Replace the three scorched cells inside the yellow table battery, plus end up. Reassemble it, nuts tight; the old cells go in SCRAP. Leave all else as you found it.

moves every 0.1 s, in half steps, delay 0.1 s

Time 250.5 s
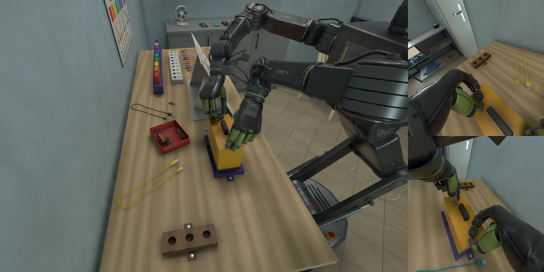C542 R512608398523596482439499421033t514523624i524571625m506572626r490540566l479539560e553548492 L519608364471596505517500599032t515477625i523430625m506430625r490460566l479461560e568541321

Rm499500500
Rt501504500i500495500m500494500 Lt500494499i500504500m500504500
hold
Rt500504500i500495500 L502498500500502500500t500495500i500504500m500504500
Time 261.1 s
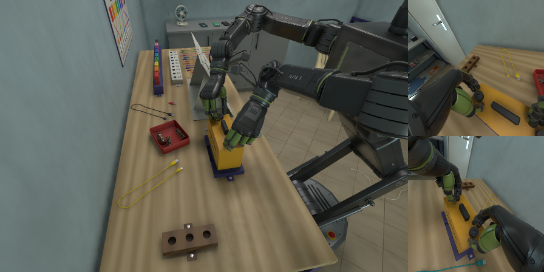C542 R513608398523595481439500421033t515523624i523571625m506572626r490540566l479539559e553550493 L519608364474596513543500590033t515477625i523430626m507429626r490460566l479461559e571542313

Rt500505500i500495500m500494500 L502500500500502500500t500495500i500507499m500507499
Rt500504500i500494500m500495500 Lt499495500
Rt500507498i500495498m499496498 L504500502502504500500t500490497i500506498m499506497r500500499
R504500500502502500500t502523492i499489496m499489495r500500498l500500498 L504500500500508500500t502479493i499512496m499508496r500500497l500500498
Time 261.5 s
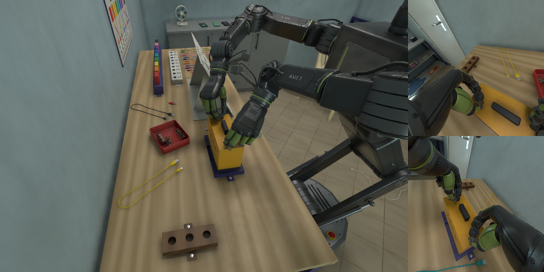C542 R513608398523595481439500421022t515528625i523565626m507565626r490540566l479539559e553550493 L519608364474596513544500590021t515472625i524436626m507436625r490460566l479461559e572542313

R504500500502506500500t503531487i498486495m499486493r500500497l501500497 L502498498500516500500t502475490i498515495m499511495l501500497
R502498500500516500500t503523492i498490497m500490496r500500497 L502498498500530500500r500500497
R502496500500526500500t504525490i498488496m500488495r500500497l501501497 L500498496500550502500i497515495m500512496r500500497l501499498
R502496498500534500500t503520493i498490497m500490497r500500497 L499498494500574502500m500511496l500500498e546498430
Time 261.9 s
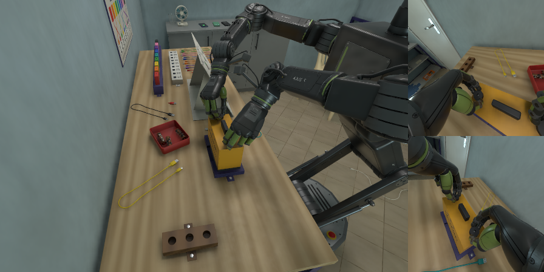C542 R513608398522595481435500424018t515531624i524564625m506564624r490540563l479539557e553549493 L519608364476596516555500583018t516469624i524437625m506436624r490460563l479461557e573542310

R502498498502540500500t503519493m499491497r500500497l500500498 L497498494500588500500t502478492r500500497l500500498
R504498500502546500500t503520493r500501497l500500498 L498498496500594500500t501479493i498513496m499509497l500500498
R504498500502552498500t503519493i499491497l500500498 L498498498502592500500t501480493i498512496r500499497l500499498e551510441
R504498500502558498500t503519494m500492497r500501498l500501498 L498498498502586500500t501482494m500508497l500499498
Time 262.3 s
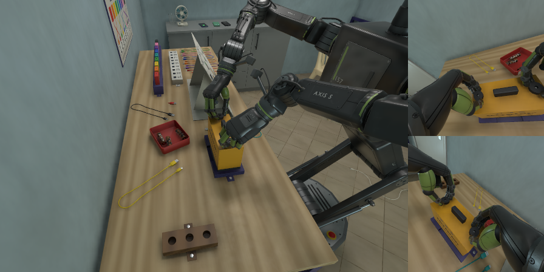C542 R513608398516596476416500446019t515530624i523564625m506564625r490540559l479540554e554541492 L519608364490596527593500537018t516470624i524437625m506436625r491460559l479460554e584543295

R504498502502562498500r500501498 L500498500500578500500t501483495i498511497m500507498r499499498l500499498e522492482
R504498502500566500500t503522492i499490497m500491496l500501499 L500498500500568500500t501484495
R504498502500572500500t504525491i498489497m500489496r500501499l500501499e481490449 L498498500502558502500m500507498r499499499l500499499
R504498500502578498500t503517495i499493498m500493498 L500498502502548500500t500485496
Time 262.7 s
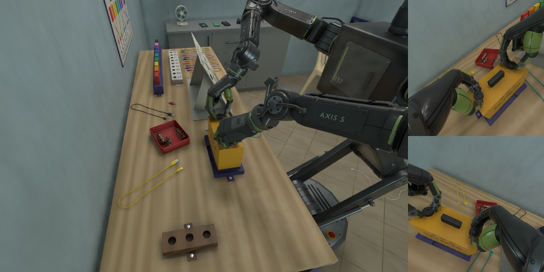C542 R513608398503596471401500488019t515530624i524563625m506564624r490541557l478541552e553538487 L519608364507596528598499480018t516470624i524437626m506436625r490459557l479459552e589543290

R506498497502584498500t503518494r499501499 L500498502502540500500t500486496i498510497m500506498r500498499
R506500497502590498500t503520493i499491497m500492497r499501499e477494402 L500498502500530500500
R506500497502586498500t503522492m500491496 L502498500500520500500t500487496m500505498
R504498498502554498500t504523492i498490497 L502498500500510500500i499509497m500504499
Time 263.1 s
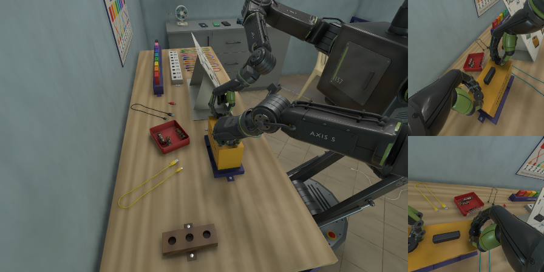C542 R513607397486596474412500547019t514530624i524563625m506564625r490542556l478542551e548536471 L518608364514596526588500452019t516470624i524437626m506436625r490457556l478458551e588548289

Rt505522492m499490496 Lt500488497
Rt505518494i498492497m499491496
Rt505521493i498491497m499490496
R502498502t503516495i499493498m500493497 Lt500491497i499506498m500503499
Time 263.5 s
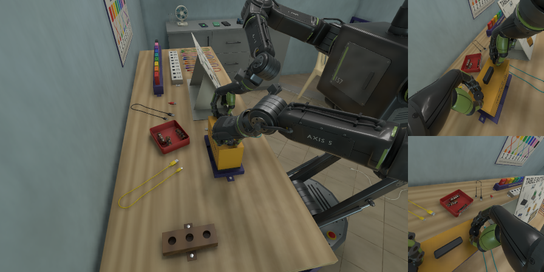C542 R513607397480596478425500566019t514530624i524563625m506564624r490543556l478542551e547536463 L518608364515596525585500448019t516471624i524437626m506436625r490457556l478458551e588550289

Rt501505499i500498500m500498500 Lt500497500i500502500m500501500
R502498502500490500500t500499500i500501500m500502500 L502498502500498500500t500501500i500499500m500499500
R500500504498458500500t500497500i500503500m500504500 L504500502500492500500t500503500i500497500m500496500
R498500504498428500500t499496500i500504500m500505500e513500579 L504500502500484500500t500505500i500494500m500494500
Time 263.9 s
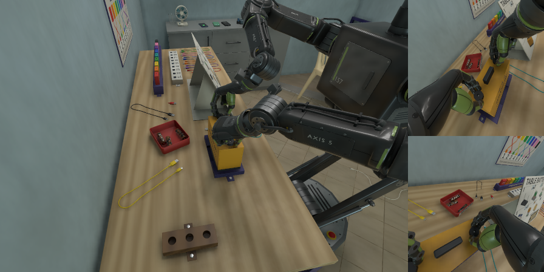C542 R513607397481596478423499564021t514529624i524565625m506565625r490543556l478542551e547536464 L518608363515596525586500448021t516472625i524436626m506436625r490457556l478458551e588550289

R498498504498418502500 L504498502500472500500t500505500i499493499m500494500r500500503l500500503
R498498502496420502500t500498500e521508580 L504498502500462500500t500503500i499496500m500494501r500502506l500501504
R498498502496426500500 L504500500500454498500m500496500r500504505l501502506
R498498502498434500500 L506500499500446498500r500502505e499488506
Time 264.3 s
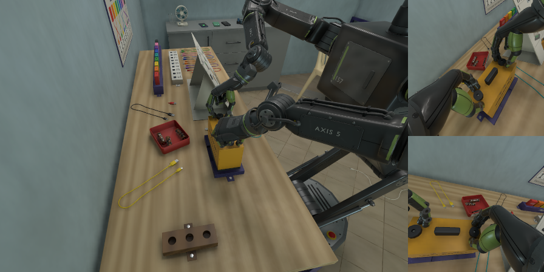C542 R513608397498596471400500507028t514525624i524568625m506569624r490543556l478542551e551538484 L519608364509596528595500470033t515477624i524429626m506429625r490458560l478459554e589543289

R498498500498438502500e516506539 L506500499500434498500i500501500r500501504l500500502e492516503
R500498500498440502500t500499500r500500501l500500501 L506500499500424500500r500499503l500500502
R500498498498444500500 L504498502500412500500m500500501r500500502
R498500500498446500500i500501500r500500503l501498504 L506498503500404500500m500501501
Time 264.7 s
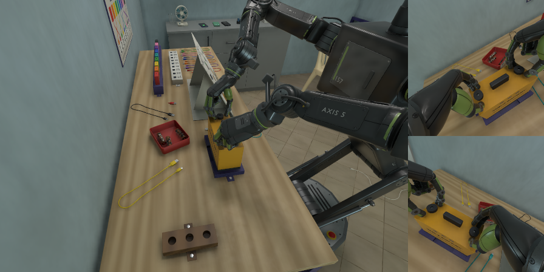C542 R513608398509596473406500467029t514525624i524569625m506570625r490543556l478542551e554538490 L519608363497596529599499511033t515477624i523430626m506427625r490460565l478460558e588544290

R498498500498450502500t501499500r500500503 L507500505500398500500l500501501
R500498500498456502500r500500503l500500502 L507500505500396500500m500501500e434494592
R502498500498460502500l500500502e494530503 L507500505500406498500m500501500
R502498500498464502500r500500502 L505498506500422498500m500502500e455494584
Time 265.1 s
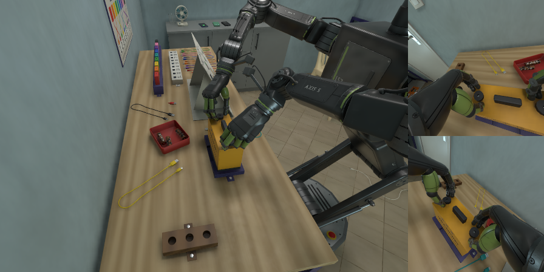C542 R513608398520596478426500433031t514524624i524569625m506570625r490542560l478540555e554544492 L519608364476595518560500580033t515477624i523430626m506428625r490460566l478461560e573543309

R504498500500476500500 L504498504500448498500
R504498500500490500500r500500502l500500501 L504498502
R504498498i500501500l500500502 L506500499500496498500
Rr500499501
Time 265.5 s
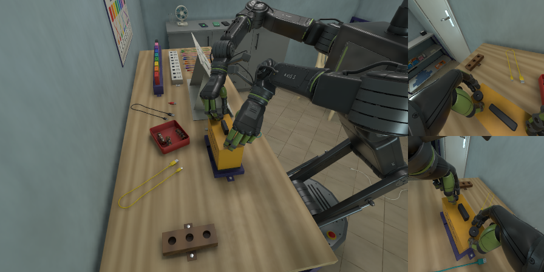C542 R513608398523595481436500423031t515524624i524569625m506570625r490542562l478540556e553547492 L519608364472596510533500595032t515477624i523430626m506430625r490460566l478461560e570543316

Rr500499501l501500501
Rr500499501 L502498500500500500500
Rt500504500i500495500m500496500r500499503l501499502 Lt500495500i500506500m500505500
hold
Ri500495500m500496500r500499502 L502498498t500495500i500507500m500506500
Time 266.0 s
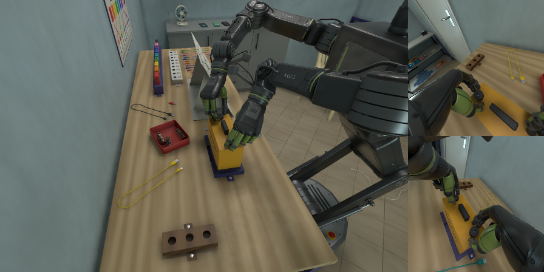C542 R513608398523595481436500423027t515526624i524568625m506568625r490541565l479539559e553547492 L519608364472596510532500595028t515475624i524433626m506431626r490460566l478461560e570543316

Rt500503500i500496500m500496500 L502500500500502500500t500496500i500502499m500506499
R500498500500502500500m500496500 L502500502500504500500t500491498i499506498m500506498l501500499
Rt501501500i500499500m500499500 L502500502500508500500t502477492i498512496m499512495r500500498l501500497
R502500500502504500500t502520494i498491497m500492497r500500498l500500498 L502500500502516500500t503468486i498517494m499516492r500500497
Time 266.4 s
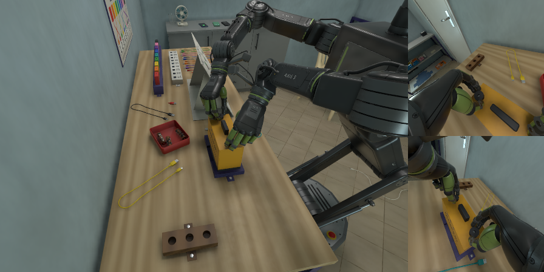C542 R513608398523595481436500423022t515527624i524564626m506565625r490540566l479539560e553547492 L519608364473596510533500594022t516472625i524435625m507433626r490460566l478461559e570543316

R502500500502510500500t504535485i497483493m499485492r500500497l501500497 L500498498502532500500t503472488m499511495r500500497l501500497
R504498500500520500500t504536484i497482493m499483492r500500497 L500498496500552502500t502474490i497518494r500500497l501499497e528490451
R504496500500532500500t505534485i497482493r500500497l501501497 L499498494500576502500t502476490r500500497
R504498500502542500500t505532487m500485494r500500497 L499498494500592500500t502477492i497516495m501509497r500500497l500500498
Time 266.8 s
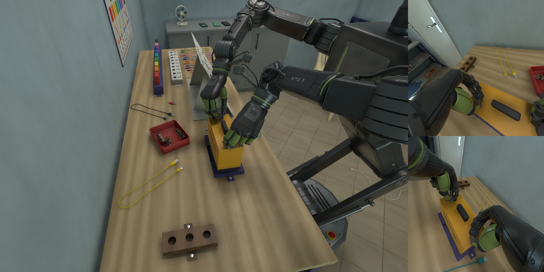C542 R513608398521596479430500429017t514531623i524563625m505563624r490540563l479539557e553544492 L519608364476596516554500584017t516468624i524436625m505438624r490460562l479461556e573542310

R504498500502548500500t505529488i498483494m501486495r500500497l500500498e503478492 L499498494500590500500t501480493i498514496m501507498r500500497l500500498e555508423
R504498502502554498500t504527489i498486495m501488495r500500497l500500498e498506500 L500498496500582502500t501482494i498513496m501506498l500500498
R504500502500562498500t504522492i498488496m500490496l500500498e491516493 L498498500500576500500t500484495i498512497m500505499r500499498l500499498
R504500502502570498500t504519494i498490497m499491497r500501497l500501498 L498498502500576498500t498487496i499511497m500504499e531500469
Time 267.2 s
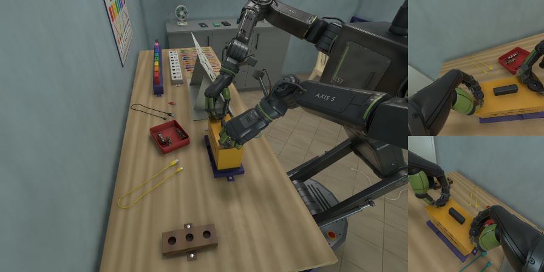C542 R513608398513596474410500456018t513530624i524562625m507564625r490540560l479540554e554539491 L519608363490596527594500535018t517469624i524435626m506438624r490460559l479460553e584543294

R504498502502578500500t504515496i499492498m499493498l500501498 L498498502502572500500t498488496m500503499l500499499e520494482
R506500499502588500500 L498498502502566500500t497488496r499499499l500499499
R506500499502596498500t506514496i499494498m500493497r500501499l500501499 L498498502502560502500t496488496
R506502499502602498500t506513497i499496499l500501499 L500496504500552502500t494486496i498512497r500499499
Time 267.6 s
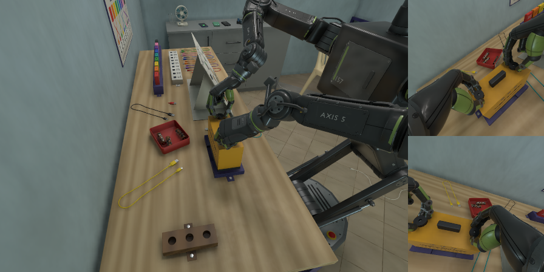C542 R513607397496596471401499512018t512530624i524561625m506565625r490541557l478541552e550539482 L519608363506596528599499483017t520470624i525436626m506438624r490459557l478459551e589543290

R506500499502604498500t507512497r500501499 L500496504500546502500t493485495r500498499
R506500501502594498500t507514496m499491496r499501499e485508399 L500496504500536500500t492485495i498511496
R506500501502576496500 L502498502500524500500t492486495
R506500503502544498500 L504498502500512500500i498509497
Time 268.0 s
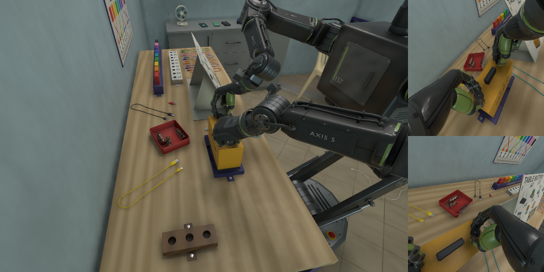C542 R512607397477595480433500575018t512530624i524560625m507566626r490542556l478542551e545539461 L518608364514595526588500452018t520470624i524437626m506438624r490457556l478459551e588549289

R506500503502518498500t508514496i499497499m499488496r500501500 Lt491485495i498510497
Rt509515496i499496498m499487495 L504496502498502500500t491482494i499511497m501504499
hold
R502498502500500500500 Li499512496
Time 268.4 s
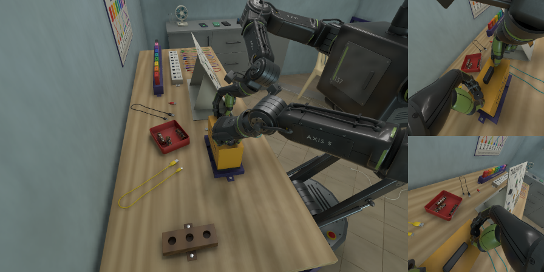C542 R512607397474595486449499586017t512531623i524560625m507567626r490543556l478542551e545540455 L518608364516595525586500448018t520470624i523437626m506438624r490457556l478459551e588550289

Rt509515496m498487495 L502498500t490482493m500504499
hold
hold
R502498502500500500500t510515495i499497499
